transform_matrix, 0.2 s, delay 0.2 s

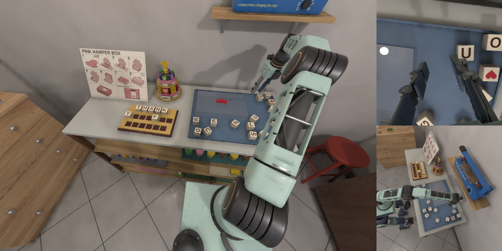R 689 -209 924, 14 6 -99, 37 -93 0, 43. Base. Camera -8 144 1431, 59 7 -81, 12 -99 0
matrix: 0.918 0.370 0.144 0.689 0.364 -0.929 0.062 -0.209 0.156 -0.004 -0.988 0.924; gripper: 0.043
base: 0.000 0.000 0.000

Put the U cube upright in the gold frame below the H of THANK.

matrix: 0.973 0.157 0.168 0.710 0.155 -0.988 0.024 -0.259 0.169 0.003 -0.986 0.899
